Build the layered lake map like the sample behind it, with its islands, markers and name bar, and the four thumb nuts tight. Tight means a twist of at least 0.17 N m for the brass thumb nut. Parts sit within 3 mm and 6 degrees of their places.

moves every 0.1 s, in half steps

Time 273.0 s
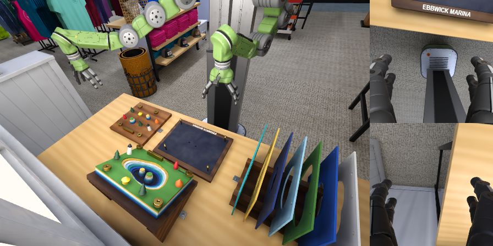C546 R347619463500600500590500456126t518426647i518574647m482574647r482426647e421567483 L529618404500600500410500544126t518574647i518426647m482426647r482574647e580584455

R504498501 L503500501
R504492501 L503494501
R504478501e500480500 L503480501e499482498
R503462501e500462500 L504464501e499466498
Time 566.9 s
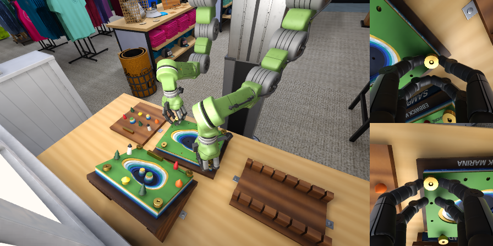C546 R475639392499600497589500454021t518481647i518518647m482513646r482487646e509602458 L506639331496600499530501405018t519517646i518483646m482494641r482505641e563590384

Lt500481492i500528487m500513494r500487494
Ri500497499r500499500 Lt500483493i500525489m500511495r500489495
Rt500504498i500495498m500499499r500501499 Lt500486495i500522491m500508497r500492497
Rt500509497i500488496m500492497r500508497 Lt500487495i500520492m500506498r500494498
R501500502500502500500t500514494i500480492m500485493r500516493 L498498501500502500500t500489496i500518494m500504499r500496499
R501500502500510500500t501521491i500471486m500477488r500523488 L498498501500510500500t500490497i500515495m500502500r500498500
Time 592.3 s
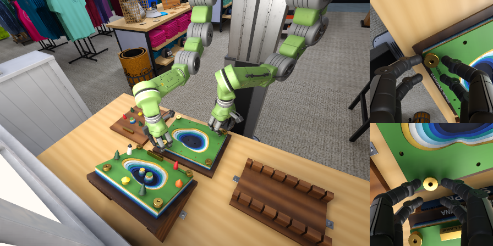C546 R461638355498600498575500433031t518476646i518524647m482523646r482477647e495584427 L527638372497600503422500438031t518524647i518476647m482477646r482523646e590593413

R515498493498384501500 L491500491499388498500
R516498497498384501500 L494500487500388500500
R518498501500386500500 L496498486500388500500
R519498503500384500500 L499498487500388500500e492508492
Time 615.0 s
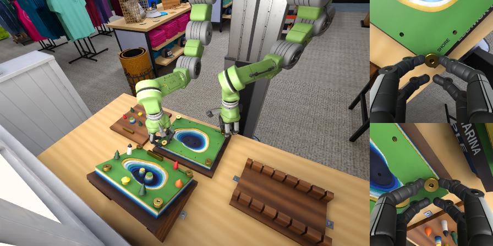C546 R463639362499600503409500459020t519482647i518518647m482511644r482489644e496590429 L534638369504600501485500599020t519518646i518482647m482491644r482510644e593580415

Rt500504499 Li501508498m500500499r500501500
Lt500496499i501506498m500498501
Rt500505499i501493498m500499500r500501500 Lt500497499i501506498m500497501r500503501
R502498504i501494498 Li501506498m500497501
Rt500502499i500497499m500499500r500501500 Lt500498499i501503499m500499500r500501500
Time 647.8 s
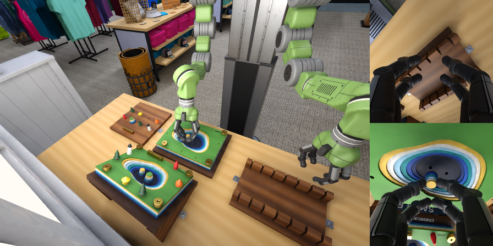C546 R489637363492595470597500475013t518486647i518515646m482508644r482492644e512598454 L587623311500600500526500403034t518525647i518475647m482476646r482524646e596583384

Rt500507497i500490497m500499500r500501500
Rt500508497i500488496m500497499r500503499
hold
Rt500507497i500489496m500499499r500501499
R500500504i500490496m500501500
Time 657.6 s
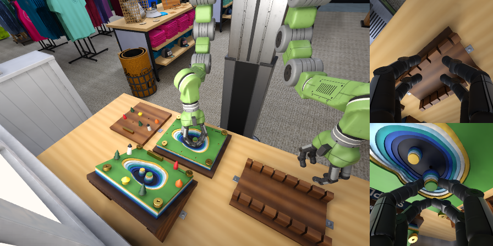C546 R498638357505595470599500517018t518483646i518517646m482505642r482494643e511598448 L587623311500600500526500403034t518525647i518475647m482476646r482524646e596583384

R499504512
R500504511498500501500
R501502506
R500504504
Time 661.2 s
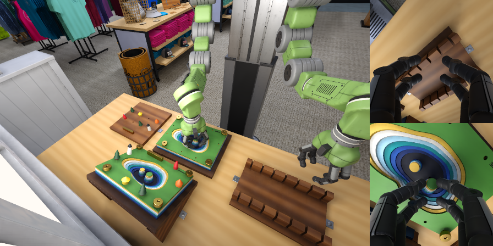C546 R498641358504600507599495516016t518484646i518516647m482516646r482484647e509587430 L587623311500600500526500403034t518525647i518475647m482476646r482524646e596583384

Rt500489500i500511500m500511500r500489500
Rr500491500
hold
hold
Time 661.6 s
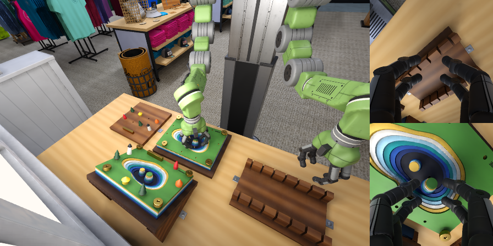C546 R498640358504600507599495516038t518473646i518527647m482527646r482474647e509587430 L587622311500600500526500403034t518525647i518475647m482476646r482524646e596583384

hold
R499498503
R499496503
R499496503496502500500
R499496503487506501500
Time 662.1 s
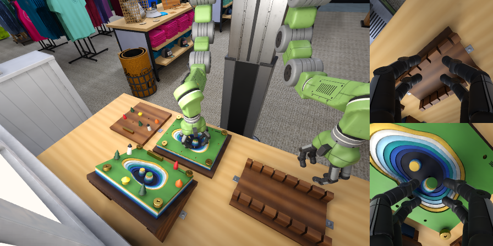C546 R498640358504600505599495515038t518473646i518527647m482527646r482473647e509587430 L587623311500600500526500403034t518525647i518475647m482476646r482524646e596583384

R498494505470514502500
R496494506455520502500
R497494508445524505500
R499492507441526504500
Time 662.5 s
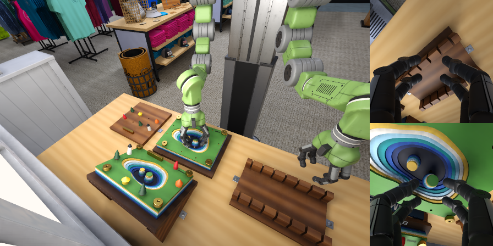C546 R497639358499596471600501500038t518473646i518527647m482527646r482473647e512597446 L587622311500600500526500403034t518525647i518475647m482476646r482524646e596583384

R500494509441526504500
R499496507444524503500
R500496504460518503500
R501498502477510502500
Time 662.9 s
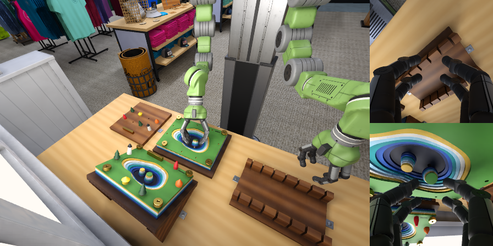C546 R497637358490581442599500484038t518473646i518527647m482527646r482473647e516605467 L587622311500600500526500403034t518525647i518475647m482476646r482524646e596583384

R501498502489504500500
hold
hold
R499500503
Rt500502500i500498500m500498500r500503500
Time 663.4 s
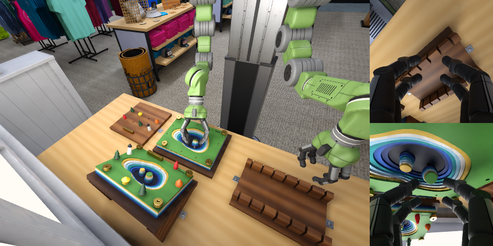C546 R497637358490579440599500484038t518473646i518527647m482527646r482473647e517606470 L587622311500600500526500403034t518525647i518475647m482476646r482524646e596583384

R499500503500502500500t500503500i500494499m500495499r500506499
R498502501502504499500t500514496i500479494m500480494r500521493
R500506500504508498500t500502499i500497499m500497499r500504499
R500508500506512499500t500498501i500504501m500503501r500496501
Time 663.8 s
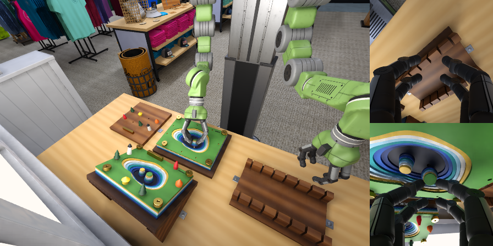C546 R497638358488580442598500479020t518481645i518516644m482516644r482485644e517606469 L587622311500600500526500403034t518525647i518475647m482476646r482524646e596583384

R498512501508514499500m500509503
R496512502508514499500
R498508501506510499500r500497501
R501504502504506498500
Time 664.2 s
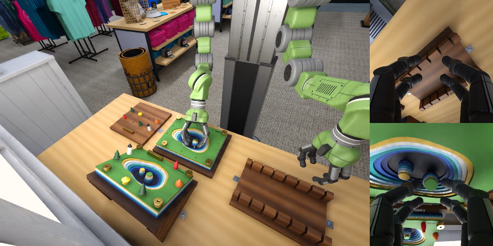C546 R497641358484583447596500471032t518476647i518524646m482523646r482477646e516605466 L587623311500600500526500403034t518525647i518475647m482476646r482524646e596583384

R499502503
R499500503
hold
Rt500502500i500499500m500498500r500503500
Rt500505500i500496500m500496500r500505500
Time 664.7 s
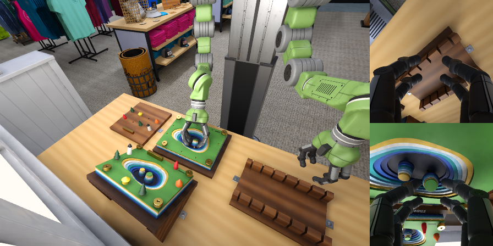C546 R497641358484584447595500470032t518476647i518524646m482523646r482476647e516605465 L587622311500600500526500403034t518525647i518475647m482476646r482524646e596583384

Rm500496500
Ri500496500m500497500
Rt500507497i500491497m500490497r500511496
Rt500501500i500499500m500499500r500501500
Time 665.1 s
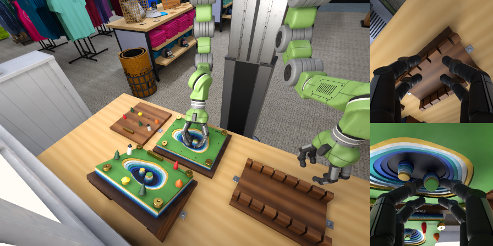C546 R496641358484584447595500470023t518481646i518520646m482518646r482483646e516605465 L587622311500600500526500403034t518525647i518475647m482476646r482524646e596583384

Rt500506498i500493498m500494498r500507498
Rt500512496i500484494m500486494r500514494
Rt500516494i500477491m500480491r500520491
Rt500511496i500484494m500488495r500512495
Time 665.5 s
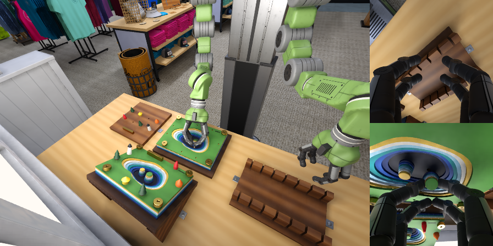C546 R497640358484583447595500470012t518487644i518514644m482506641r482495641e516605465 L587622312500600500526500403034t518525647i518475647m482476646r482524646e596583384

Rt500506499i500491498m500499501r500502501
Rt500503500i500495500m500503503r500498502
Rt500502500i500498500m500505502r500496502
Rt500502500i500498500m500504502r500496502
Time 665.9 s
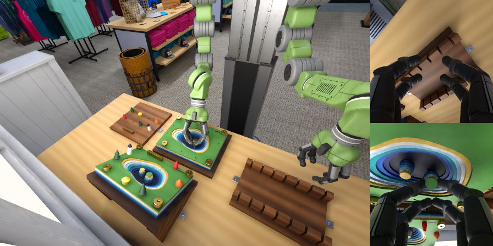C546 R497640358484584447595500470014t518486645i518515645m482508644r482493643e516605465 L587622312500600500526500403034t518525647i518475647m482476646r482524646e596583384

Rt500501500i500498500m500504501r500496501
Rt500500501m500504502r500496502
Rt500498500i500498500m500505501r500494501
R498506501500500500500t500498500i500499500r500494501
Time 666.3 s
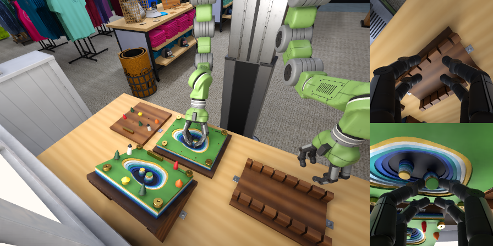C546 R497640358484584448595500470018t518484646i518517646m482513645r482488645e516605465 L587622311500600500526500403034t518525647i518475647m482476646r482524646e596583384

Rm500503501r500495501
Rt500500501m500502501
Rt500504499i500495499m500498499r500502499
Rt500507498i500491497m500493497r500507497
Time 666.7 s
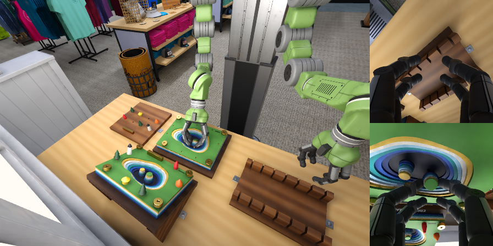C546 R496641358484584448595500470021t518481646i518518646m482516646r482484646e516605465 L587622311500600500526500403034t518525647i518475647m482476646r482524646e596583384

Rt500506498i500492498m500495498r500505498
Rt500503500i500495499m500498500r500502500
Rt500504500i500497500r500501501
Rt500501500i500499500m500503501r500497501
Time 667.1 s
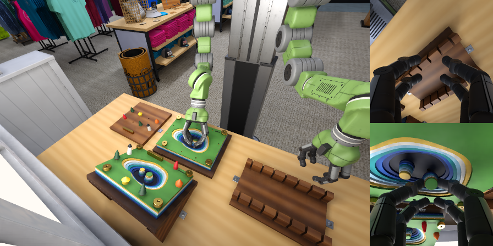C546 R497640358484584448595500470016t518484646i518516645m482512645r482489645e516605465 L587622312500600500526500403034t518525647i518475647m482476646r482524646e596583384

Rt501500500i500500501m500504501r500496501
R500504500t500499500m500504501r500495501
R500498500i500499500m500503501
R500492500m500502501
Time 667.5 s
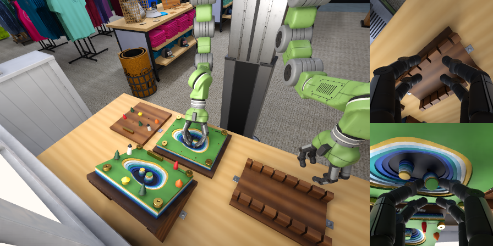C546 R497640358484584448595500470020t518482646i518518646m482515646r482485646e516605465 L587622311500600500526500403034t518525647i518475647m482476646r482524646e596583384

R498486501i500499500
R499484503500500500500i500498500
R499484503502500499500
R500490500508494499500
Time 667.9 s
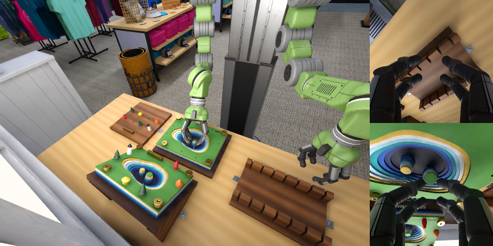C546 R496637358484584448596500470018t518483646i518517646m482516646r482484646e516605464 L587622311500600500526500403034t518525647i518475647m482476646r482524646e596583384

R500498500519486498500t500499501i500502501m500502501r500497501
R501502497531478497500
R501502497542472497500i500502500m500502500
R503504497548466494500r500499500
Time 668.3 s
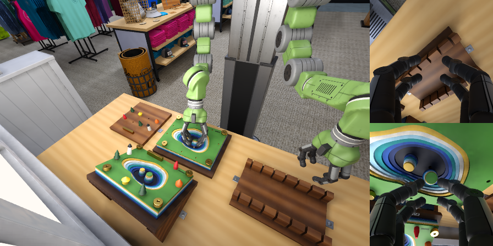C546 R497638357492594466599503485020t518482647i518518647m482518647r482482647e514601452 L587622311500600500526500403034t518525647i518475647m482476646r482524646e596583384

R503506497551466492500
R504504498550466493500
R504504500548466494500
R505504502540472496500
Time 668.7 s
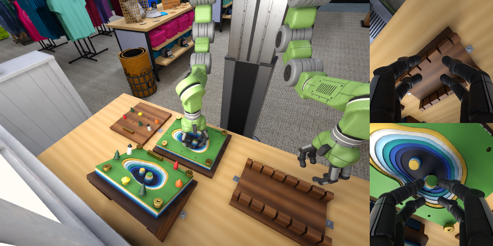C546 R498640357501600500599499511021t518482647i518518646m482518646r482481646e510589433 L587623311500600500526500403034t518525647i518475647m482476646r482524646e596583384

R503504503529480496500
R502502504516490497500
R500500504506496499500
hold
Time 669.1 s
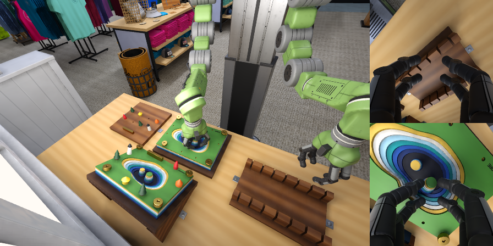C546 R498640358502599515598495520021t518482647i518518646m482518646r482481646e509583425 L587623311500600500526500403034t518525647i518475647m482476646r482524646e596583385

hold
hold
hold
hold
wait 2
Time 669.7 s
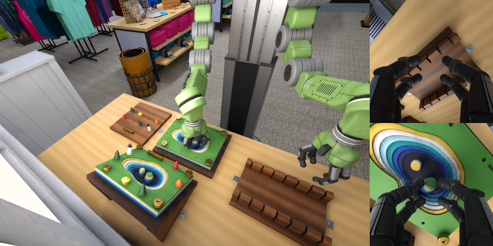C546 R498640358502599515598495520021t518482647i518518646m482518646r482481646e509584425 L587623311500600500526500403034t518525647i518475647m482476646r482524646e596583384

hold
Rt500495500i500505500m500505500r500495500
Rt500493500i500507500m500507500r500494500
Ri500506500m500506500
R499498503r500497500
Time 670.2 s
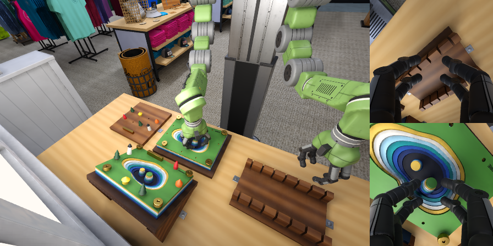C546 R498640358502599515598495520034t518475647i518525646m482525646r482476646e509584425 L587623311500600500526500403034t518525647i518475647m482476646r482524646e596583384

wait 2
R500498504
hold
R497498503492506501500
R497496503477518503500
R497496508465528505500e509544568
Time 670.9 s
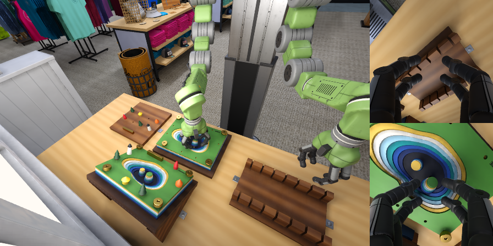C546 R498640358502600508599497514034t518475647i518525647m482525646r482475647e510587429 L587623311500600500526500403034t518525647i518475647m482476646r482524646e596583384

R496496511453538508500
R495494513445544509500
R498496514441548509500
R499496512444544507500
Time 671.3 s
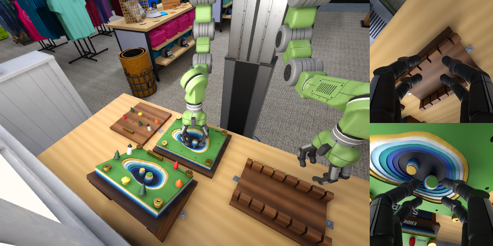C546 R497639359492595471599503483034t518475647i518525647m482525646r482475647e514599451 L587622311500600500526500403034t518525647i518475647m482476646r482524646e596583384

R500498509453536508500
R498502505468526506500
R498506501483514501500
R498508496494504501500
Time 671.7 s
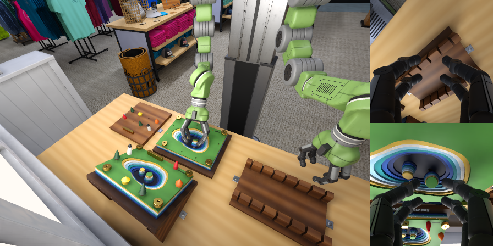C546 R496639359481585451593500464034t518475647i518525647m482525646r482475647e516604464 L587622311500600500526500403034t518525647i518475647m482476646r482524646e596583384

R498510495
R497510497
R497506499
R500502500
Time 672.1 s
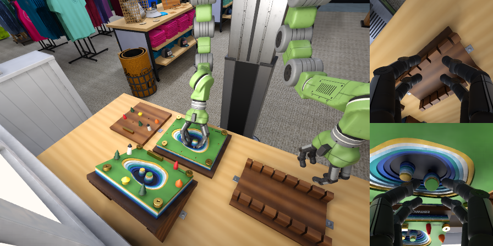C546 R496641358480585451593500463034t518475647i518525647m482525646r482475647e516605464 L587623311500600500526500403034t518525647i518475647m482476646r482524646e596583384

hold
R499500503
R499500503
hold
Rt500506500i500495500m500495500r500505500
hold
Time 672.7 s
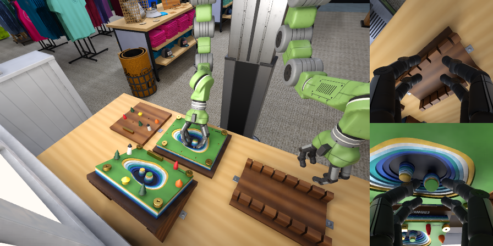C546 R496641358480585451593500464033t518476647i518524646m482524646r482476647e516605464 L587623311500600500526500403034t518525647i518475647m482476646r482524646e596583384

Rt500506500i500495500r500505500
Rt500506500i500495500m500495500r500505500
Rt500506500i500495500m500495500r500505500
Rt500506500i500495500m500495500r500505500
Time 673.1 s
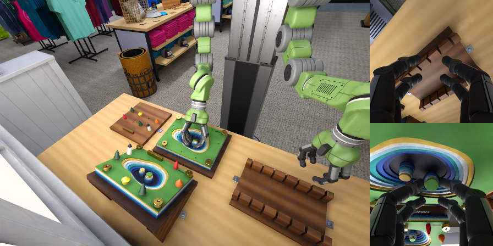C546 R496641358480585450593500464021t518483647i518520647m482518647r482482647e516605464 L587622311500600500526500403034t518525647i518475647m482476646r482524646e596583384

Rt500507499i500494500m500495500r500505500
Rt500507499m500495500r500505500
Rt500507499i500493499m500495500r500505500
Rt500506499i500492499m500495500r500505500
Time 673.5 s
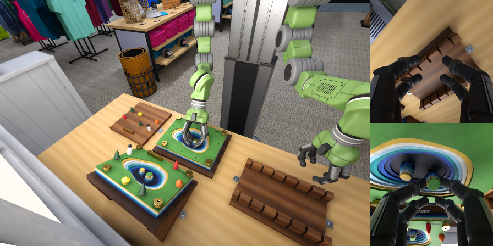C546 R496640358481585451593500463017t518487647i518520648m482513647r482488647e516605464 L587622312500600500526500403034t518525647i518475647m482476646r482524646e596583384

Rt500501499i500496499m500495500r500505500
Rm500495500r500505500
Rm500495500r500505500
Rt500503499i500493498m500498499r500502499
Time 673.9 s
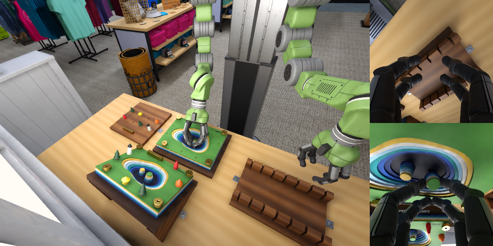C546 R496640358481585451593500463018t518486647i518520648m482508647r482493647e516605463 L587622311500600500526500403034t518525647i518475647m482476646r482524646e596583384

Rt500507498i500488496m500494497r500506497
Rt500505500i500493499m500497500r500503500
Rt500501500i500497499m500499500r500501500
Rt500503499i500493498m500495498r500505498
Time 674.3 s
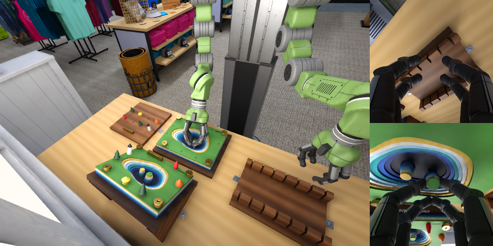C546 R496640358481585451593500463016t518486647i518519647m482507647r482494647e516604463 L587622312500600500526500403034t518525647i518475647m482476646r482524646e596583384

Rt500507497i500487496m500490495r500510495
Rt500509497i500486496m500489495r500511495
Ri500488496
hold
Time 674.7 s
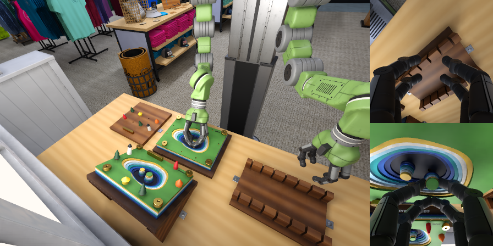C546 R496640358481585451593500463013t518487646i518517646m482505646r482496646e516605463 L587622312500600500526500403034t518525647i518475647m482476646r482524646e596583384

hold
Rt500504499i500494498m500495498r500505498
Rt500501500i500499500m500499500r500501500
Rt500499500i500501500m500501500r500499500
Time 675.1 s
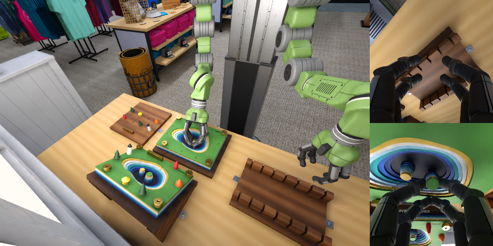C546 R496640358481585451593500463016t518486647i518518647m482506647r482494647e516605463 L587622312500600500526500403034t518525647i518475647m482476646r482524646e596583384

R499506498t500499500i500501500m500501500r500499500
R499504498r500500499
Ri500497500m500506500r500495500
R498500501t500502500i500495500r500494500
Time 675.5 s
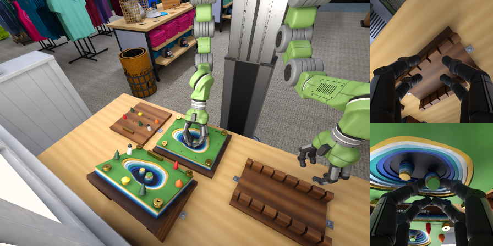C546 R496641358481585451593500463021t518484647i518521647m482509647r482491647e516605463 L587623311500600500526500403034t518525647i518475647m482476646r482524646e596583384

Ri500493500
R499500503m500503500
R499498503i500494499
R498496501r500499500
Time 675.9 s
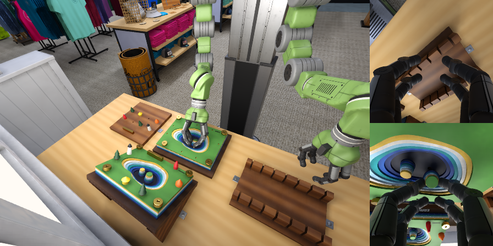C546 R496639358481585451593500464018t518484647i518518647m482513647r482487647e516604463 L587622312500600500526500403034t518525647i518475647m482476646r482524646e596583384

R498494501
R498496501
R499498503
hold
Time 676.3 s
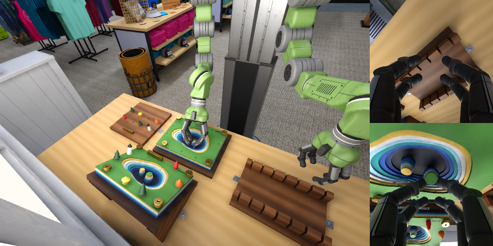C546 R496638357481585451593500464015t518485647i518516647m482513647r482487647e516604463 L587622311500600500526500403034t518525647i518475647m482476646r482524646e596583384

hold
hold
hold
hold
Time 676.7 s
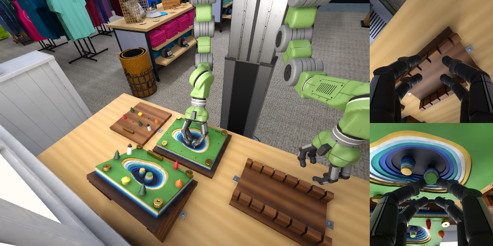C546 R496638358481585451593500464014t518485647i518515647m482513647r482487647e516604463 L587622311500600500526500403034t518525647i518475647m482476646r482524646e596583384

hold
hold
hold
hold
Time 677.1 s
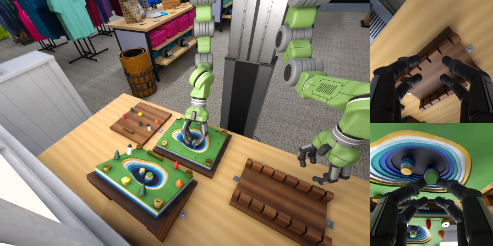C546 R496638358481585450593500464014t518485647i518515647m482513647r482487647e516604463 L587622311500600500526500403034t518525647i518475647m482476646r482524646e596583384

hold
hold
hold
hold
